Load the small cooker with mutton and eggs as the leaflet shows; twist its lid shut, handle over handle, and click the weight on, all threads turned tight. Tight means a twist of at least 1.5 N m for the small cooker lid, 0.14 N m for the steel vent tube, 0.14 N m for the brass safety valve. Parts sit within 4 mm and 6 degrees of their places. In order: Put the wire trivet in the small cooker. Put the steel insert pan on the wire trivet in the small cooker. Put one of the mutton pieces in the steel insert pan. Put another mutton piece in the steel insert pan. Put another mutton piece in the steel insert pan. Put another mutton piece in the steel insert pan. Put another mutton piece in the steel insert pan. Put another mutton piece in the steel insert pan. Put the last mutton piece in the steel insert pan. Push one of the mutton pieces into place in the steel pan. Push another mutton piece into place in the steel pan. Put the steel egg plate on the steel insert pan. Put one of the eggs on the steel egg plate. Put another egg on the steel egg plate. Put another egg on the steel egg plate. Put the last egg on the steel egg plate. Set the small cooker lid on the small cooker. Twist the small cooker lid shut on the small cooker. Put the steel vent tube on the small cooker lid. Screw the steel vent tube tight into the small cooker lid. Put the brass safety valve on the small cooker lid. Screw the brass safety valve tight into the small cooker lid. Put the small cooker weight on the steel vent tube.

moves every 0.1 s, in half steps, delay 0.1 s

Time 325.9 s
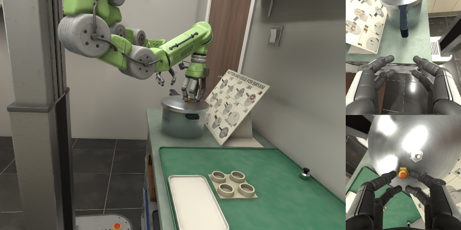C520 R530563478500600500545500589027t518478647i518521647m482515644r482485644e476525427 L501568577524574437403514479040t518528647i518472647m482472646r482528646e454512546

R501498515500380500500m500506502r500494502
R498500514502380499500
R494502514502382499500
R491504514500390500500t500504500i500498500m500498500r500502500
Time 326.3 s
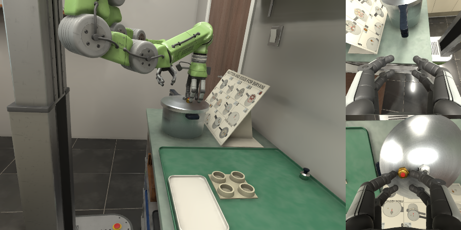C520 R530564481499600500463500593027t518478647i518521646m482521646r482480646e477521429 L501568577524574437403514479040t518528647i518472647m482472646r482528646e454512546

R493504508499428498500t500506500i500495500m500496500r500504500
R496502502r500504500
R498502496500496500500t500500499i500495500m500496500r500504500
R498502496500508500500t500504498i500496499m500497499r500503499
